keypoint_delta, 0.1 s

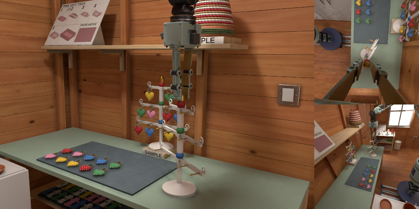R 88 134 1021, 0 100 0, 65 0 76, 34. Base. Camera 510, 0 17 99, 100 -1 0

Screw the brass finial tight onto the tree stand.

R500500500518500490483500510
